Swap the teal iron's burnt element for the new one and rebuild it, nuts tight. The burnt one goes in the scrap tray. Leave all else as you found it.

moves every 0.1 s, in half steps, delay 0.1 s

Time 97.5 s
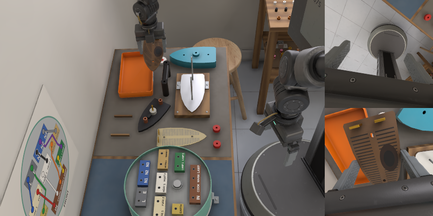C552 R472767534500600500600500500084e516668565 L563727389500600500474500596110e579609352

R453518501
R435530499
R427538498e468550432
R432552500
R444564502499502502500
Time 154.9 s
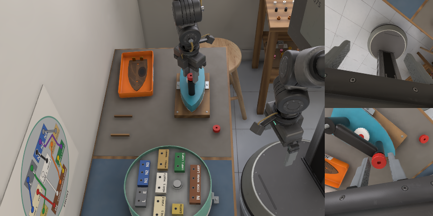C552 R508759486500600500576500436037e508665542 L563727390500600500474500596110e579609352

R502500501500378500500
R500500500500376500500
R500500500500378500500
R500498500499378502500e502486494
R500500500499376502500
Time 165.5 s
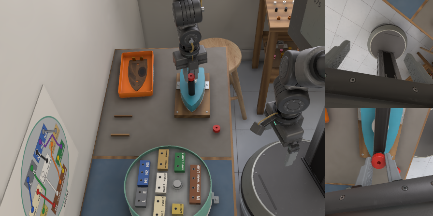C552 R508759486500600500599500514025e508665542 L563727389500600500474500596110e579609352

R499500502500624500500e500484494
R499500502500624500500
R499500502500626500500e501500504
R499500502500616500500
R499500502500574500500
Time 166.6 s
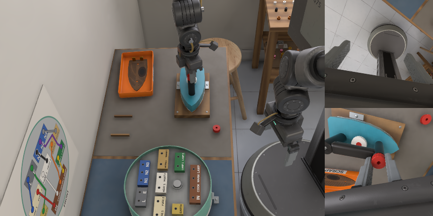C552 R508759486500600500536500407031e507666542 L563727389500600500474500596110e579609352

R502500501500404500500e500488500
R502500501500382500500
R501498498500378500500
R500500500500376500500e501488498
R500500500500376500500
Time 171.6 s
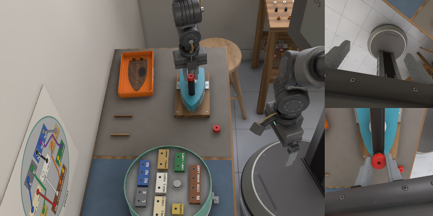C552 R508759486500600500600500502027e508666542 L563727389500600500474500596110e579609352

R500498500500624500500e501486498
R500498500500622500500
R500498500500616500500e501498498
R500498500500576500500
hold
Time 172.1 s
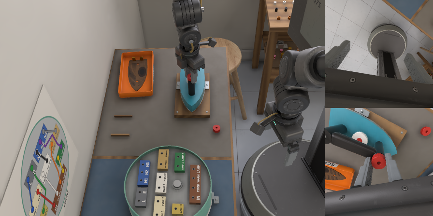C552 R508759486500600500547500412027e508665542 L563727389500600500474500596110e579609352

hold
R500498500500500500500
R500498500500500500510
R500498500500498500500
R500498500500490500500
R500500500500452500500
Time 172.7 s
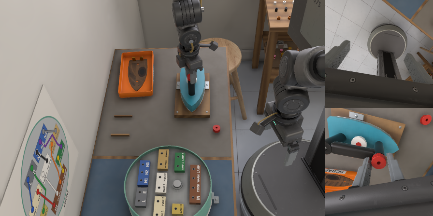C552 R508759486500600500537500407037e508665542 L563727390500600500474500596110e579609352

R500500500500410500500
R500500500500388500500e500488494
R502500501500384500500
R502500501500386500500
R500500500500384500500e501490498
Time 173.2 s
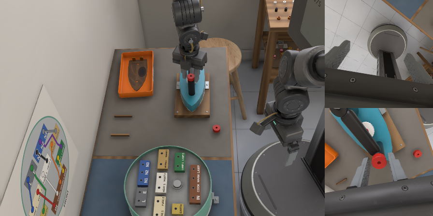C552 R508759486500600500594500466037e508663541 L563727390500600500474500596110e579609352

R500498500499384502500
R500498500499386502500
R500500500500386500500e500488494
R500500500502386501500
R500500500500386500500
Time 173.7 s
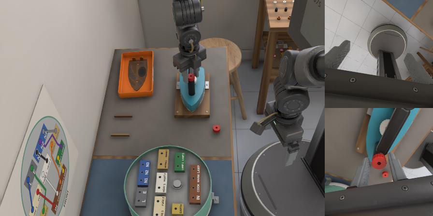C552 R508759486500600500577500564037e508661540 L563727390500600500474500596110e579609352

R502500501500384500500e501490496
R499500502500386500500
R500498500500384500500
R500498500500386500500e501484496
R500500500499386502500
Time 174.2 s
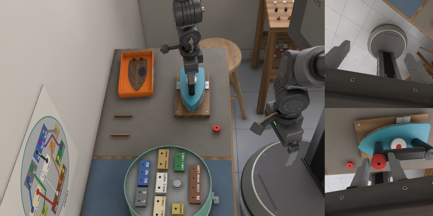C552 R508759486500600500482500598037e508659539 L563727390500600500474500596110e579609352

R500500500499386502500
R501500498500384500500e500488494
R500500500500386500500
R500500500500386500500
R500500500500384500500
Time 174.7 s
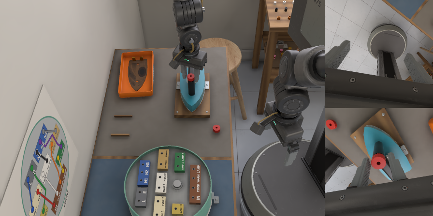C552 R508759486500600500406500535037e508655537 L563727390500600500474500596110e579609352

R500500500500384500500e499508502
R500500500500386500500
R500500500500386500500
R500498500500386500500
R502498501500392500478
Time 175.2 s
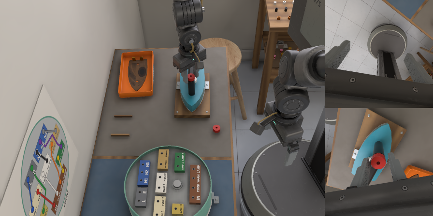C552 R508759486500600500423500436037e508656537 L563727390500600500474500596110e579609352

R502500501500430500500
R500500500500478500500
R500500500500540500500e501498498
R500500500500590500500
R500500500500614500500
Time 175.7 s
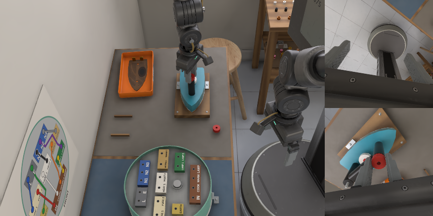C552 R508759486500600500437500422027e508655537 L563727390500600500474500596110e579609352

R500500500500618500500
R500500500500620500500e499508504
R500500500500618500500
R500500500500618500500
R500500500500618500500e499510504
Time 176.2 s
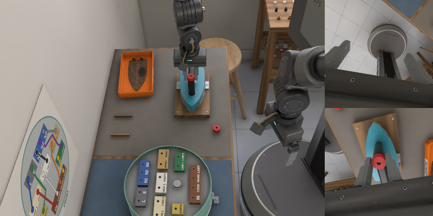C552 R508759486500600500402500518027e508657538 L563727389500600500474500596110e579609352

R500500500500618500500
R500500500500616500500
R500500500498620499500e501510504
R500500500498620499500
R500500500500618500500
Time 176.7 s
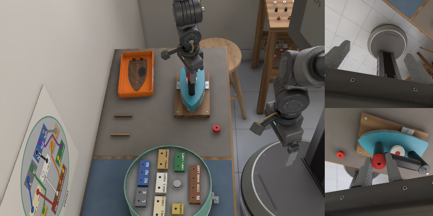C552 R508759486500600500468500595026e508660539 L563727390500600500474500596110e579609352

R502500501501618498500
R502500501500620500500e499508502
R500500500500620500500
R500500500500620500500
R500500500498616499500e501508503
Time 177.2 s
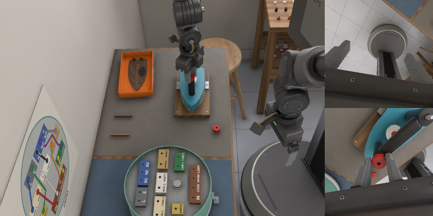C552 R508759487500600500567500574028e508663540 L563727389500600500474500596110e579609352

R501500498498574499500
R500500500500530500500
hold
hold
R500500500500532500500
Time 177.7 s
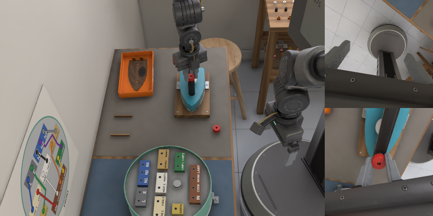C552 R508759487500600500592500539026e508664541 L563727390500600500474500596110e579609352

R500500500500562500500
R500500500500578500500
R500500500500576500500
R500500500500548500500
R500500500500520500500
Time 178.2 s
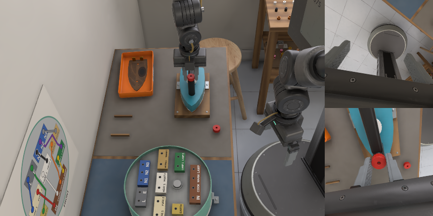C552 R508759486500600500599500488028e507666541 L563727390500600500474500596110e579609352

hold
hold
R500500500500532500500e500498500
R500500500500564500500
R500500500500578500500
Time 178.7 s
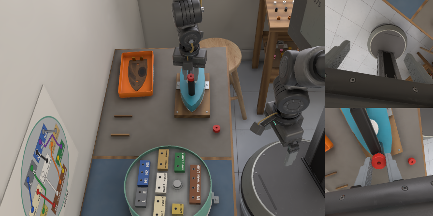C552 R508759486500600500595500470027e507666542 L563727390500600500474500596110e579609352

R500500500500572500500
R500500500500548500500
hold
hold
hold
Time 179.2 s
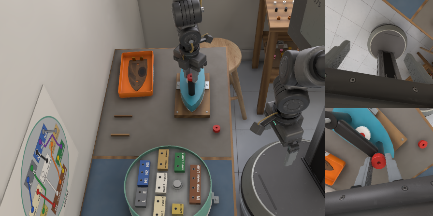C552 R508759486500600500576500435027e507667542 L563727390500600500474500596110e579609352

R500500500500504500513
hold
hold
hold
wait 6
R500478500500498500500e503466499
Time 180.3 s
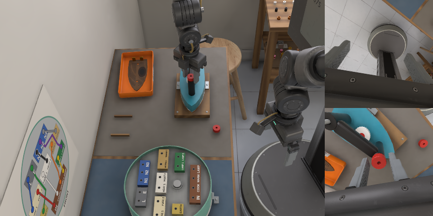C552 R508759486500600500575500434040e507667542 L563727390500600500474500596110e579609352

R503456497500494500500e506438496
R511454480500472500500e503446480
R522470465500446500500e498466468
R531500452500422500500
R534526444500406500503
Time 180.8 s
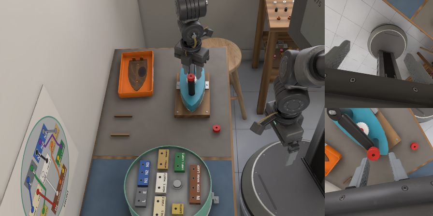C552 R511752483500600500587500451040e508657538 L563727390500600500474500596110e579609352

R537544441500396500500
R534550444500398500500
R533554446500398500500e493532428
R533556448500396500500e495530427
R532560450500396500500e499538430
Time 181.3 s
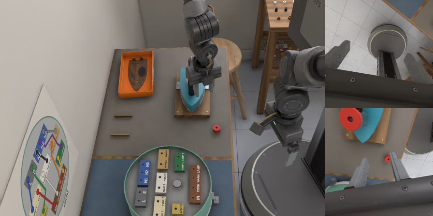C552 R519762468500600500593500538043e505664519 L563727390500600500474500596110e580609352

R529562451498396499500e504544434
R527564457498398499500e507544437 Le503502499
R527558458497404501500
R521552469499432502500
R515544482500462500500
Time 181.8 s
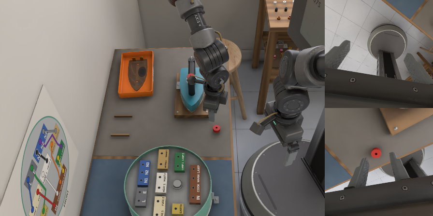C552 R527778456500600500525500597043e506675502 L563726389500600500474500596110e579609352

R506524489500484500500
hold
hold
hold
R500514500
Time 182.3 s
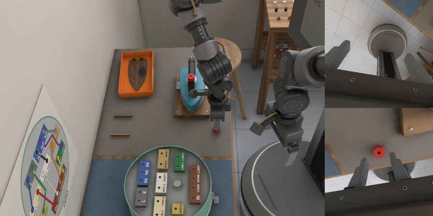C552 R529784453500600500508500600043e507679497 L563727390500600500474500596110e579609352

R500530500
R499542502
R499546502
R500536500
R501524498
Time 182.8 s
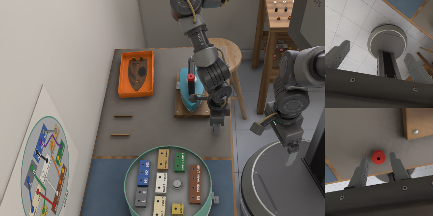C552 R529792453500600500508500600043e508686497 L563727389500600500474500596110e579609352

hold
R502504501
hold
R499500502500500500469
hold
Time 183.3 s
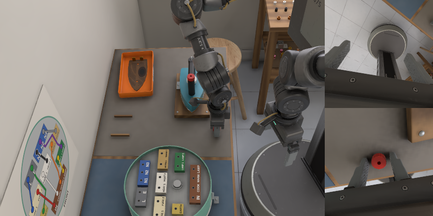C552 R529796453500600500508500600043e508689497 L563727389500600500474500596110e579609352

hold
hold
hold
hold
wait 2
R502478501500498500500
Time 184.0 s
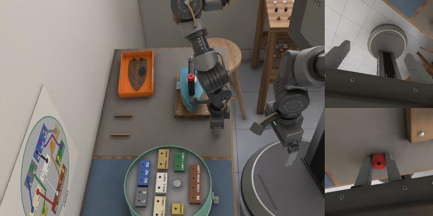C552 R529795453500600500508500600027e508689497 L563727390500600500474500596110e579609352

R502454501500490500500e496458499
R498428506500464500500e492428506
R496414511500434500500e492416512
R494410523500414500500e497412522
R489410532500404500500e499406535 Le500500500
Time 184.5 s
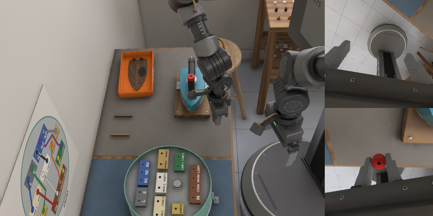C552 R528779455500600500474500597027e507676498 L563727389500600500474500596110e579609352

R486420546501402498500e500416549
R481420555500398500500e501418564
R481436563500400500500e506432570
R479440569500398500500e512434578
R477446574503398499500
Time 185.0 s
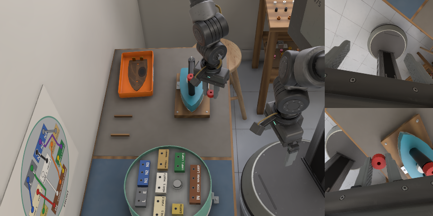C552 R524759468499600499408500539027e507654512 L563727389500600500474500596110e579609352

R477452579502400501500
R474460582500400500500e514488608
R474466584500400500500
R472472590502398501500e523504613
R472478588502400501500e527512606
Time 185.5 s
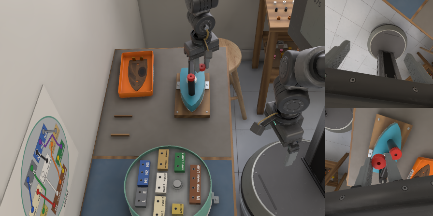C552 R517748490500600499413499451027e511645538 L563727390500600500474500596110e579609352

R472484588502404501500e533512602
R474490582502416501500e535506584
R479496569502442501500e531506565
R484502547500470500500e521506543
R492504525500488500500
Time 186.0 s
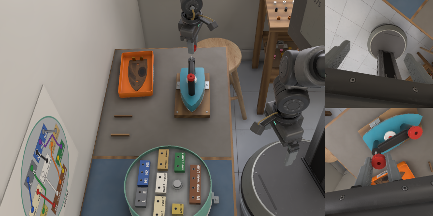C552 R511745510500600499465499406027e520648563 L563727390500600500474500596110e579609352

R497502508
hold
hold
R501514498
R500530500
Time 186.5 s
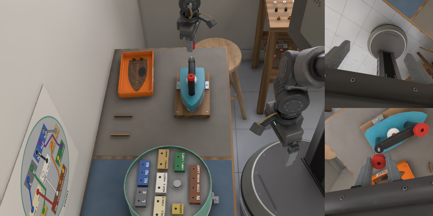C552 R510746512500600499468499405027e521648566 L563727389500600500474500596110e579609352

R500542500e487536494
R498544499e488546498
R500536500500500500500e491540501
R500526500
R500520500
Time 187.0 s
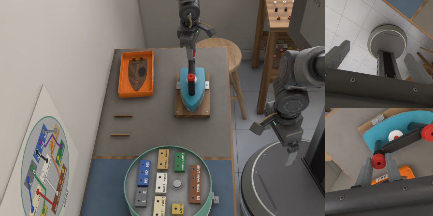C552 R510756512500600500468500405027e518657565 L562727390500600500474500596110e579609352

R501518498
R501512498
R500504500
hold
hold
R500502500500550500500
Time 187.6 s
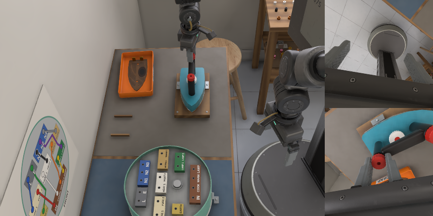C552 R510759512500600500468500405027e518659565 L563727390500600500474500596110e579609352

R500502500500598500500
R500502500500620500500e499504502
R500502500500622500500
R502502501500624500500
R502502501498622499500e502504501
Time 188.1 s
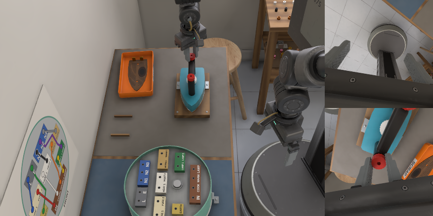C552 R510759512500600500411500455027e517660565 L563727390500600500474500596110e579609352

R502502501498622499500
R502502501500624500500
R502502501500624500500
R502502501500622500500e499504502
R502502501500620500500
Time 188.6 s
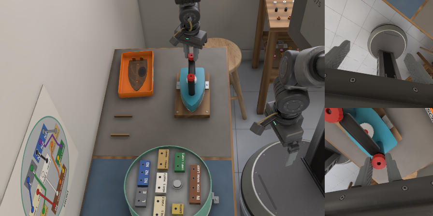C552 R510759512500600500421500561026e518662566 L563727389500600500474500596110e579609352

R502502501500622500500
R502502501498622499500e502504505
R503502499498622499500
R503502499500620500500
R503502499498620499500e501504503
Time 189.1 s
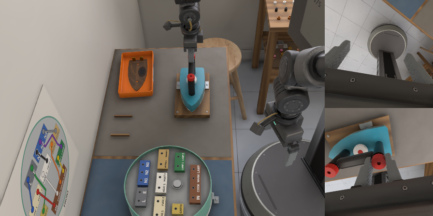C552 R510759512500600500519500598026e518663566 L563727389500600500474500596110e579609352

R503502499498620499500
R503502499500622500500
R503502499500622500500
R503502499498622499500e501502503
R503500499498622499500
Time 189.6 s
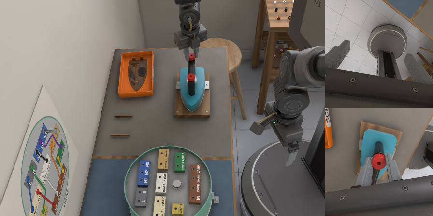C552 R510759512500600500596500527026e518664567 L563727390500600500474500596110e579609352

R503500499500622500500
R503498499500622500500
R501496498498622499500e501500503
R501496498498620499500
R501494498500612500500
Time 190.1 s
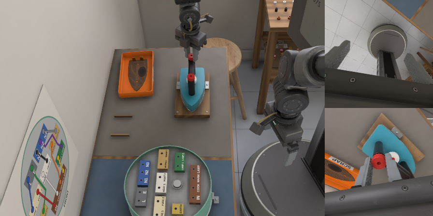C552 R510759512500600500567500426026e518665567 L562727390500600500474500596110e579609352

R501494498500574500500
hold
hold
hold
R500496500498498499511
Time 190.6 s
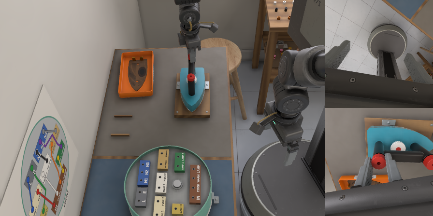C552 R510759512500600500519500402026e518666567 L562727390500600500474500596110e579609352

R500500500498488499500
R500500500500448500500e499492496
R502500501500404500500
R502500501500382500500
R500500500500378500500e500496500
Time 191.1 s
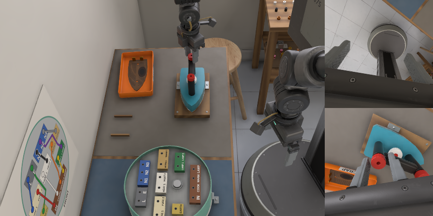C552 R510759512500600500562500421037e518665567 L563727389500600500474500596110e579609352

R500500500500376500500
R500500500499378502500
R502500501499376502500e501494498
R502500501500376500500
R500500500500376500500
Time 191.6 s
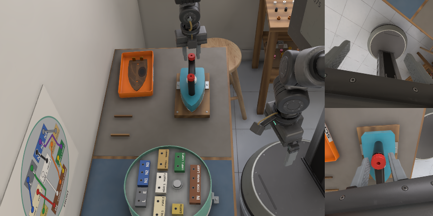C552 R510759512500600499598500521037e518664567 L563727390500600500474500596110e579609352

R500500500500378500500e500496500
R500500500499376502500
R500500500501378503500
R500500500502376501500e496492492
R500500500500376500500
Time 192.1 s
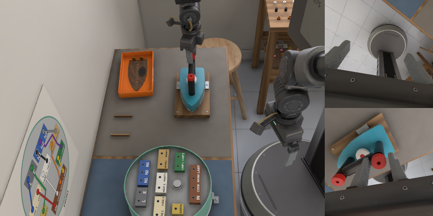C552 R510759512500600500524500597037e518664567 L563727390500600500474500596110e579609352

R500498500500378500500
R500500500500376500500e500494500
R500500500500376500500
R500500500500378500500
R501500498500378500500e499494497
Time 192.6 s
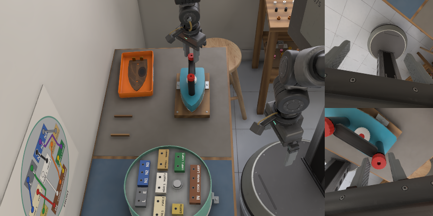C552 R510759512500600500423500564037e518662566 L563727390500600500474500596110e579609352

R500500500500378500500
R500498500500376500500
R502500501500376500500e501494503
R500500500500376500500
R500500500500378500500
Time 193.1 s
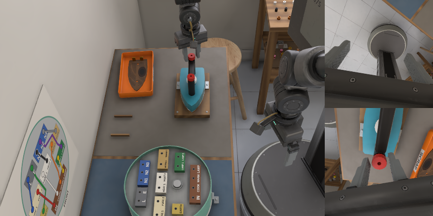C552 R510759512500600500409500459037e517661565 L563727390500600500474500596110e579609352

R500498500500378500500e501494498
R500500500500386500478
R500500500500424500500
R500500500500476500500
R500500500500544500500
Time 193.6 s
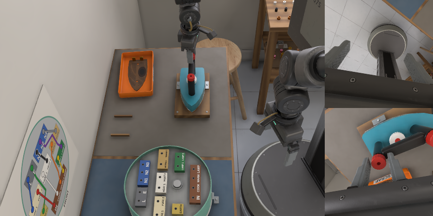C552 R510759512500600500474500403028e518660565 L563727390500600500474500596110e579609352

R500500500500596500500e499498497
R500500500500620500500
R500500500500624500500
R500500500500624500500
R500500500500622500500e501502504
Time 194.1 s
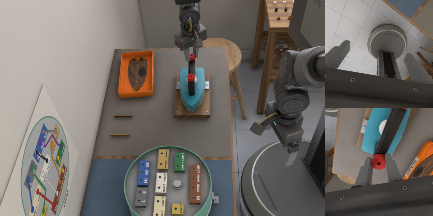C552 R510759512500600500409500460026e517661565 L563727389500600500474500596110e579609352

R502500501500622500500
R502500501500624500500
R502500501500624500500e501502504
R502500501500622500500
R502500501500624500500
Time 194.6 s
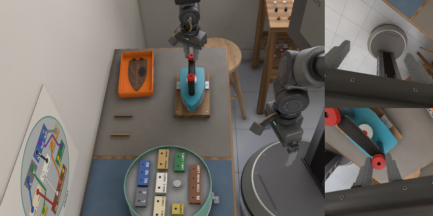C552 R510759512500600500424500565026e518662566 L562727390500600500474500596110e579609352

R502500501500624500500e500502500
R502500501500624500500
R503500499498624499500
R503500499498624499500e501504503
R503500499500624500500
